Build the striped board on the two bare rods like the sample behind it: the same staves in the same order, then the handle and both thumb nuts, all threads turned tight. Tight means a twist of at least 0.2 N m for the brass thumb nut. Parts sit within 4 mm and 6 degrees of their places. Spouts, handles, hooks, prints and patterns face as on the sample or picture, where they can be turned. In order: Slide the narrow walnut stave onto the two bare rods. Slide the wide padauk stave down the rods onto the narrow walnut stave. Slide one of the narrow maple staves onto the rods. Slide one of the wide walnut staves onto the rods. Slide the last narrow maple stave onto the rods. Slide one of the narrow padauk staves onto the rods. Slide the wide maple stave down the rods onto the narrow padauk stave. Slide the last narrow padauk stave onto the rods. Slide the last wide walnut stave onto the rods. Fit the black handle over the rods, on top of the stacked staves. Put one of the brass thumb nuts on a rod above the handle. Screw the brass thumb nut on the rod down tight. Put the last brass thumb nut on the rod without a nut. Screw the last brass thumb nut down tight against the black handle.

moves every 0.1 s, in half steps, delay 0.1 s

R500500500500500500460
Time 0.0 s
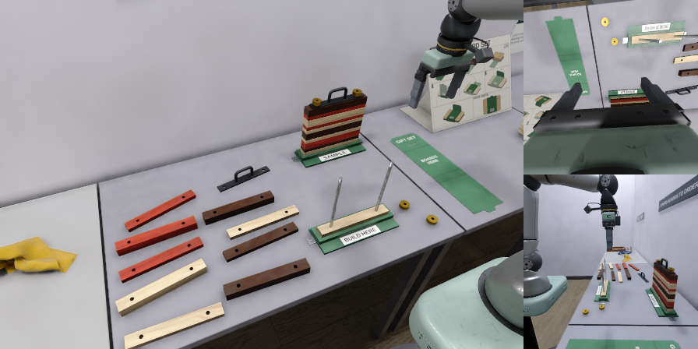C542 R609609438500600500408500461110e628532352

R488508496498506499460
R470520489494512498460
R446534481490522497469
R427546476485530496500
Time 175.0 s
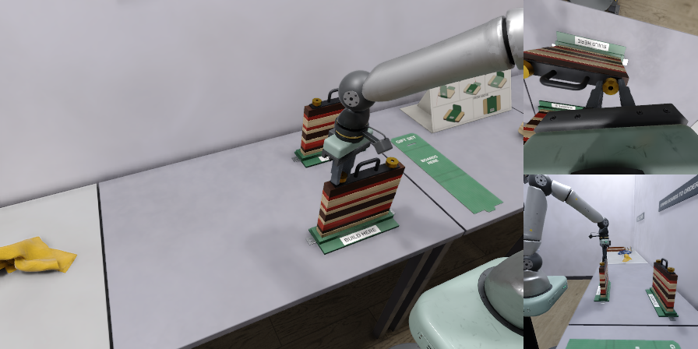C542 R549637398500600500412500453027e615535353

R500500500500606500500
R498500499500606500500
R498500499500604500500
R498500499500604500500
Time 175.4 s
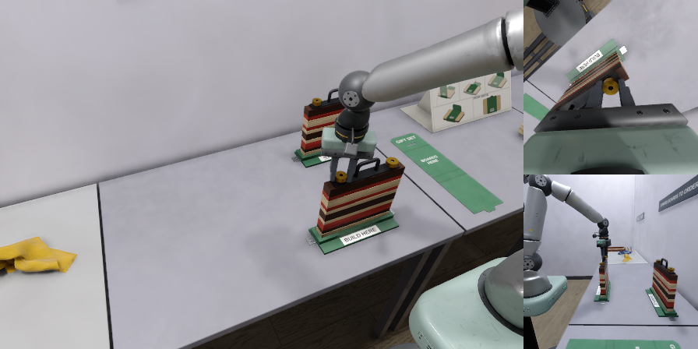C542 R549637398500600500402500522027e615535352

R498500499500604500500
R498500499500604500500
R498500499500604500500
R498500499500606500500
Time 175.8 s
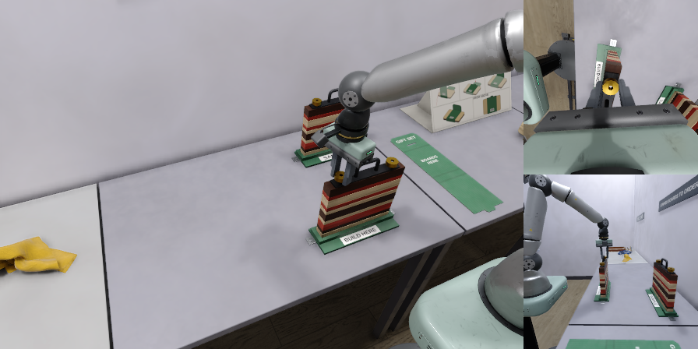C542 R550637398500600500447500585027e614535351

R498500499500606500500
R498500499500596500500
R498500499500560500500
hold
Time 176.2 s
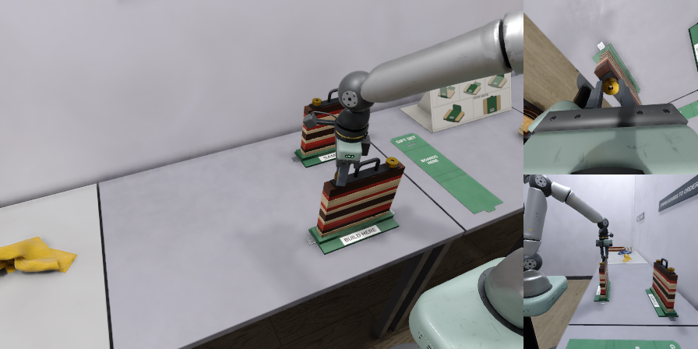C542 R550637398500600500527500596027e613535350

hold
R498500499500500500500
hold
hold
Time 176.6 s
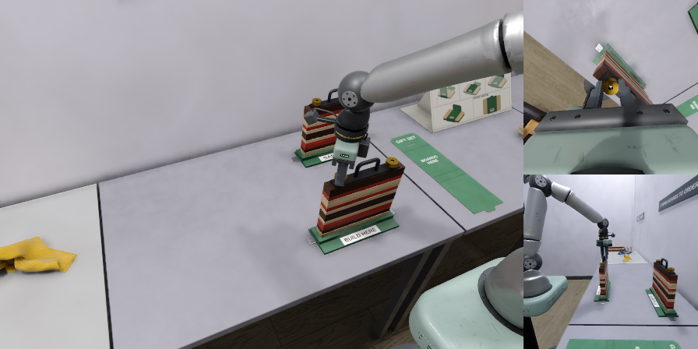C542 R550637398500600500531500595027e613535350

R498500499500476500511
R498500499500450500500
R500500500500422500500
R502500501500402500500
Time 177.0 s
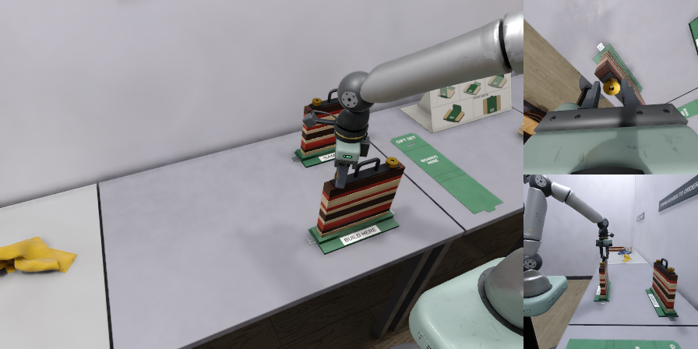C542 R549637398500600501506499600038e613535350

R502500501500392500500
R500500500498390499500
R500500500498390499500
R499500502500392500500
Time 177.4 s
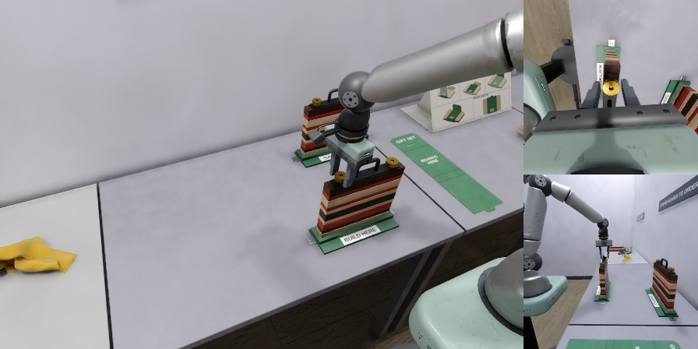C542 R549637398500600500431500573038e614535352

R500500500500392500500
R500500500500390500500
R500500500500390500500
R500500500500390500500
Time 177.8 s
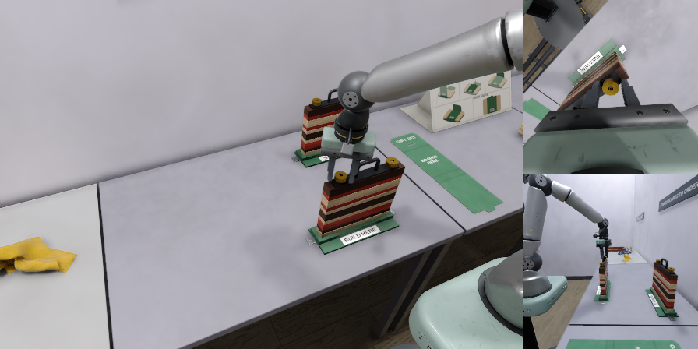C542 R549637398500600500400500498038e615535353

R500500500500390500500
R500500500500392500500
R500500500500392500500
R500500500500390500500
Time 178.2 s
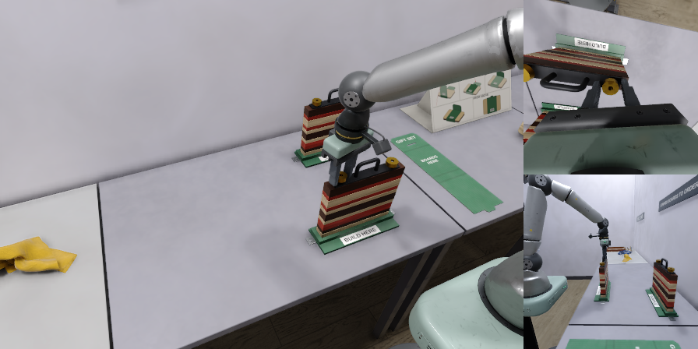C542 R549637398500600500434500425038e616535354

R500500500500390500500
R500500500500390500500
R500500500500390500500
R500500500501390498500
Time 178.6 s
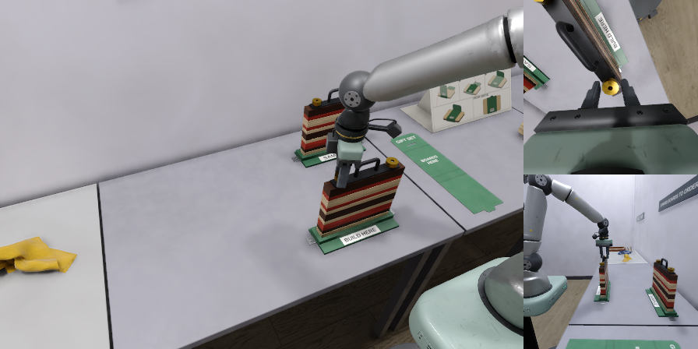C542 R549637398499600500512500401038e617535356

R500500500501390498500
R500500500500392500500e500500500
R500500500500392500500
R500498500500390500500
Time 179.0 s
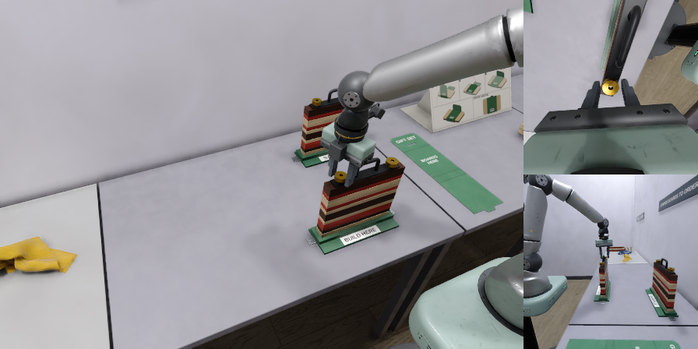C542 R549637398500600500575500434038e617535357

R502500501500390500500
R500500500500390500500
R498500499500390500500
R500500500500398500500
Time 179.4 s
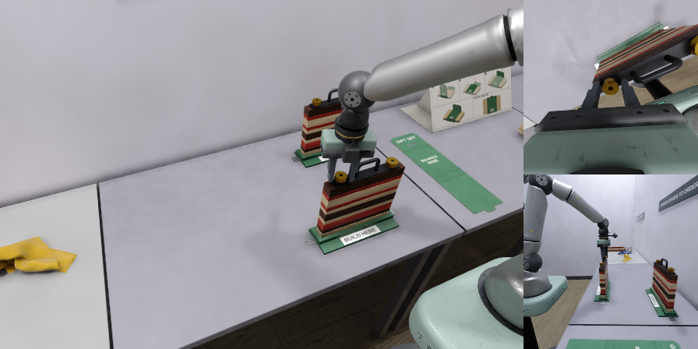C542 R549637398500600500598500522038e619536359

R502500501500438500500
R500500500500478500500
hold
hold
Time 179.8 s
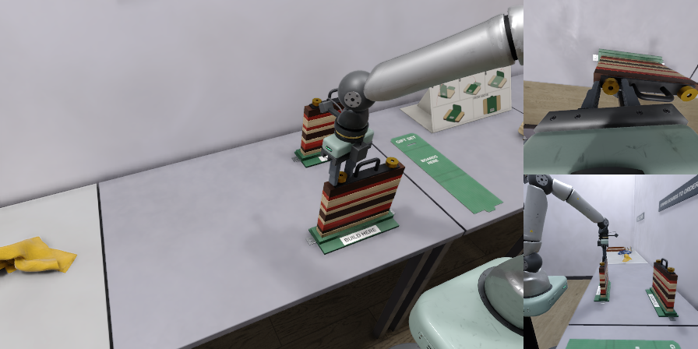C542 R549637398500600500582500557038e619536359

R500500500500524500462
R500500500500550500500
R500500500500576500500
R500500500500598500500
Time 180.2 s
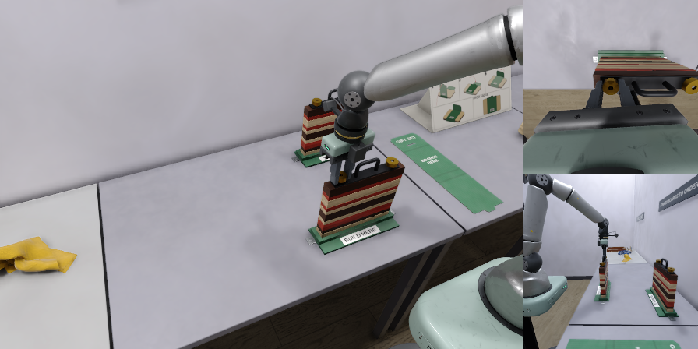C542 R549637398500600500594500535027e619536359

R500500500500606500500
R500500500500608500500
R500500500500610500500
R500500500500610500500
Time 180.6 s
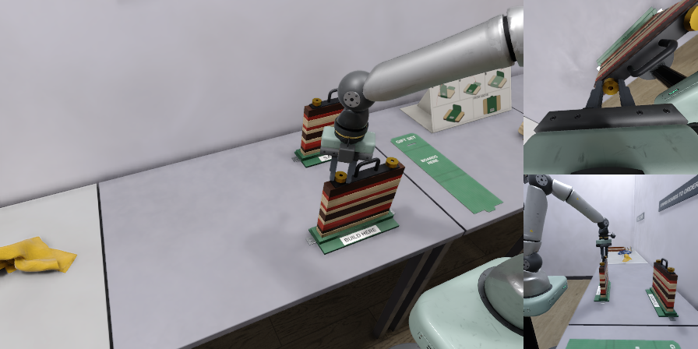C542 R549637398500600500590500456027e617535357

R500500500500608500500
R500500500500608500500
R500500500500608500500
R500500500500610500500
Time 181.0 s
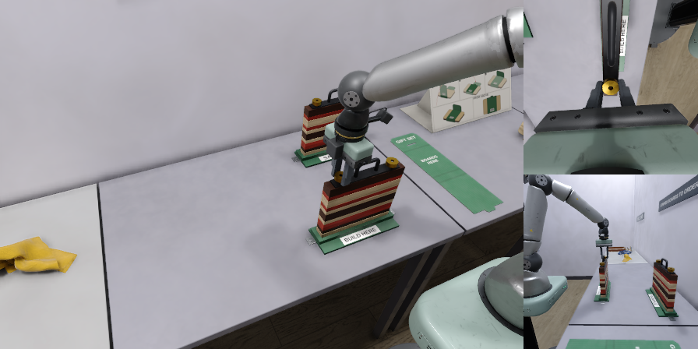C542 R549637398500600500528500404027e617535356

R500500500500610500500
R500500500500608500500
R500500500500608500500
R500500500500610500500
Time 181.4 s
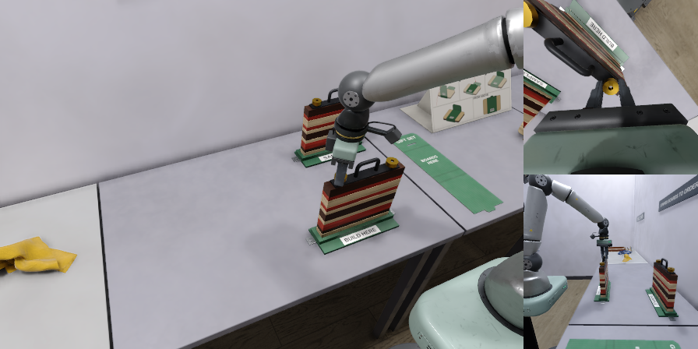C542 R549637398500600500448500414027e616535354

R500500500500608500500
R500500500500608500500
R500500500500610500500
R500500500500610500500
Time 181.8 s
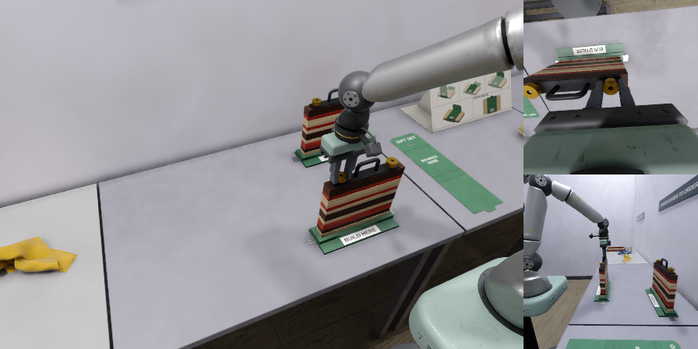C542 R549637398500600500402500481027e615535353

R500500500500608500500
R500500500500608500500
R500500500500608500500
R500500500500610500500
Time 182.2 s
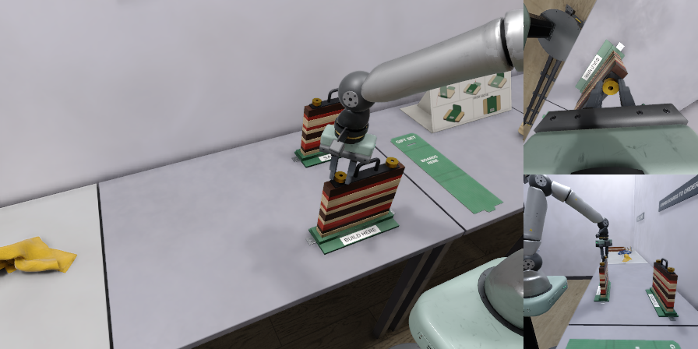C542 R549637398500600500414500551027e614535352

R500500500500610500500
R500500500500608500500
R500500500500608500500
R500500500500602500500
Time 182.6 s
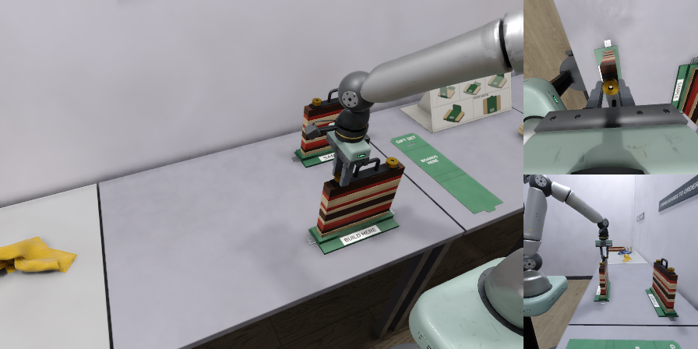C542 R549638398500600500490500599027e613535350

R500500500500562500500
R500500500500522500500
hold
hold
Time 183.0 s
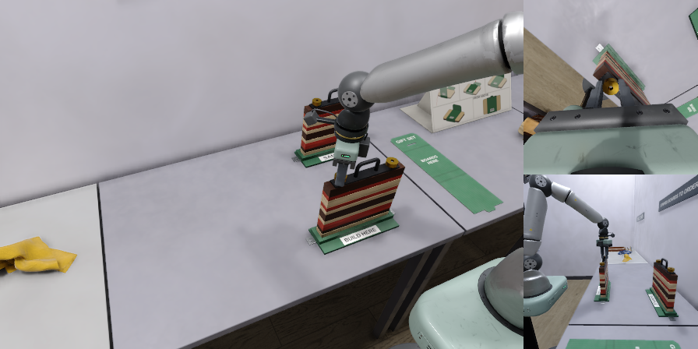C542 R549638398500600500528500596027e612535350

R500500500500476500511
R500500500500450500500
R500500500500424500500
R498500499500402500500
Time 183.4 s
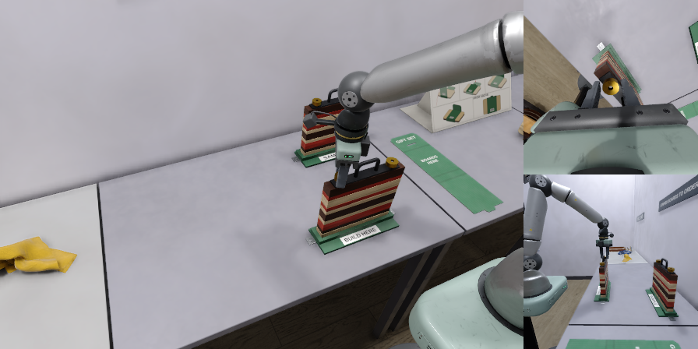C542 R549638398500600500503500600038e613535350

R500500500500394500500
R500500500500392500500
R500500500500390500500
R500500500500390500500
